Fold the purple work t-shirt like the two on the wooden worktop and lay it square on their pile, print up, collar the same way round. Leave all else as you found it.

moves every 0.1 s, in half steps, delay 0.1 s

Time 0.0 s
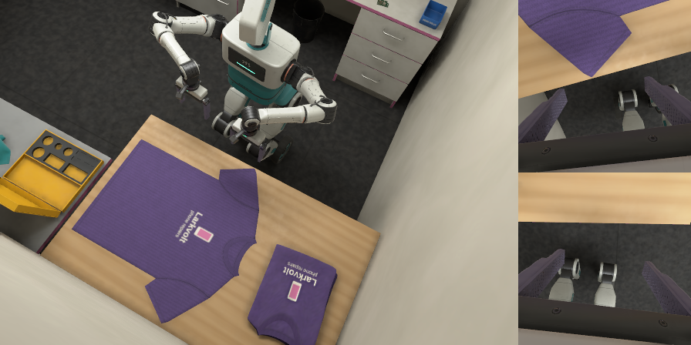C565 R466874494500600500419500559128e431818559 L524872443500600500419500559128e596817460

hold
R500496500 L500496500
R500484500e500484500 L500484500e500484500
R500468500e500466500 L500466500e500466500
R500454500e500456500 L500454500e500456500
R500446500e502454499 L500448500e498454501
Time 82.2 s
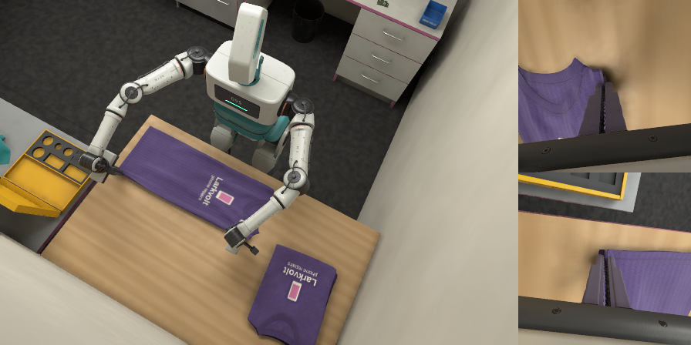C565 R384911432515595527546470583004e408829479 L522911360515595527454531417003e567829390

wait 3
L499500496
L496500493
L496500493
L496502493
L497502495498500501500
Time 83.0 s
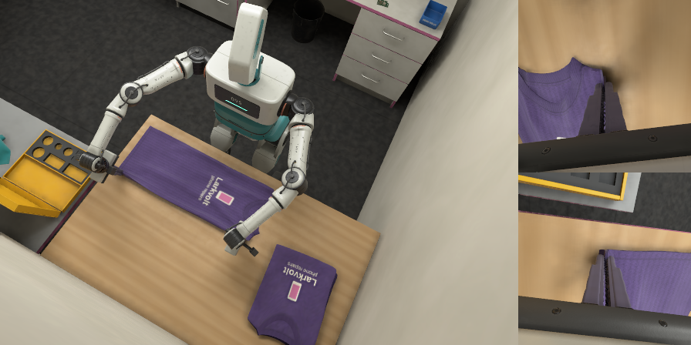C565 R384911432515595527546469583004e408829479 L521910359515595528454531417003e565829390

hold
L499498498
hold
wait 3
R500500500500500500510 L500502500500500500510
R500500500500500500509
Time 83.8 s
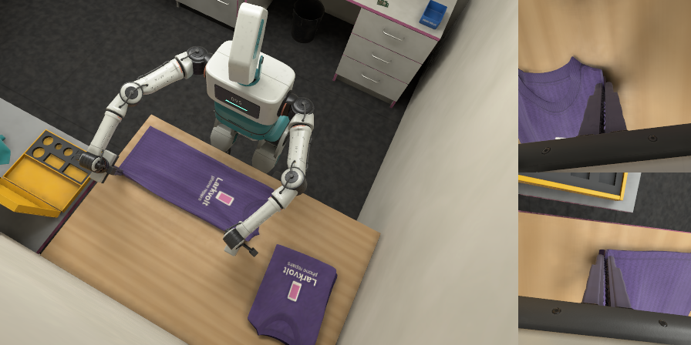C565 R385911432515595527546470583004e408829479 L520911358514595527454530416003e565829390

L502500499
hold
hold
hold
R499500498500500500513 L498500499500500500513
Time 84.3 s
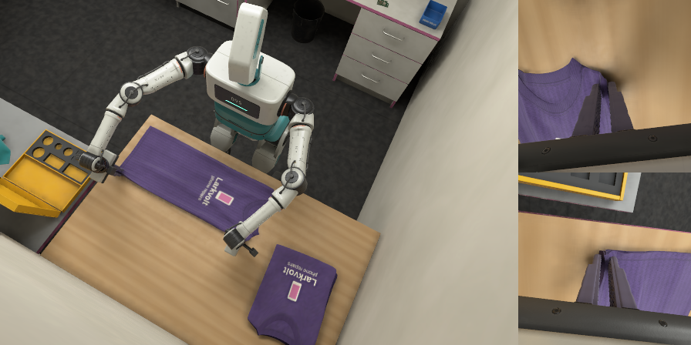C565 R384911432515595527546470583013e408829479 L521911358515595527454531416013e565829390

R497496497498500501500 L497496497498500501500
R496492493496500501523 L496492493496500501510
R495486491495500503500 L495486491495500503500
R495480491491500505514 L494480491491500505508
R496468493489500505500 L496468493489500505500
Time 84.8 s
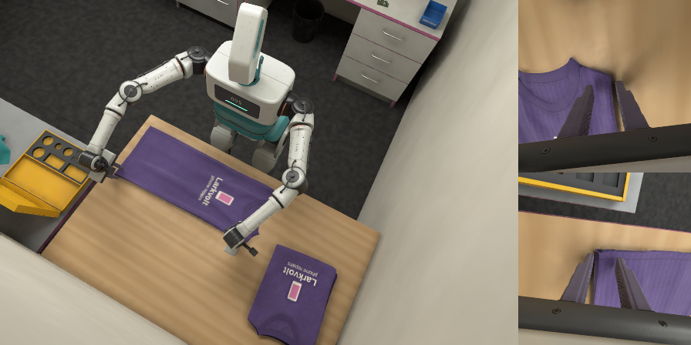C565 R383908430513597522547474585043e406826481 L520908356513597522454526415044e567827390

R498466494491500505500e486462526 L497466495491500506500e523468502
R499480498495500503500 L499480496495500503500
hold
hold
hold
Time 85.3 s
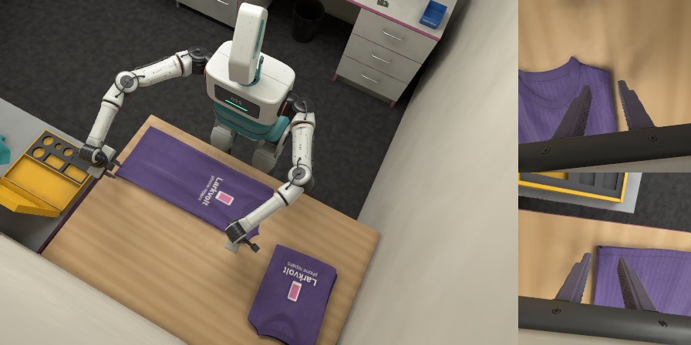C565 R383903429510598518547480586043e404821485 L519903356510598518453521414044e570822390

R511484493498492501505 L495482514496492501505
R520470488494486502500 L491464527492486502500
R525462487492484500500 L491458536492482502500
R525466487492482500500 L490466538492480502500
R527478484492480500500 L486480539494480500500
